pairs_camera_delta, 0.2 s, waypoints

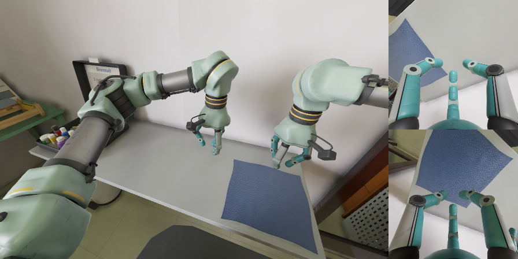R 260 95 447, 0 81 59, -94 -20 27, 26, tips 0 -21 147, 18 11 147, -18 10 147. L 60 51 504, 0 81 59, -94 -20 27, 32, tips 0 30 147, 28 -16 147, -9 -5 147. Base. Head 20 36. Camera 480, 0 -81 -59

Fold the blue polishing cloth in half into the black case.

R: position x=-1 y=+0 z=+0 rotation rx=+0.0 ry=+0.1 rz=-0.1 grip=+1 thumb thumb_x=+0 thumb_y=-1 thumb_z=+1 index index_x=-1 index_y=-1 index_z=+0 middle middle_x=-1 middle_y=+1 middle_z=-1 | L: position x=+0 y=+0 z=+0 rotation rx=-0.8 ry=-0.3 rz=+0.3 grip=-1 thumb thumb_x=+0 thumb_y=+0 thumb_z=+0 index index_x=+0 index_y=+0 index_z=+0 middle middle_x=+0 middle_y=+0 middle_z=+0 | base forward=-1 left=-53 turn_left=+0.1 | head pan=-0.5 tilt=+0.0
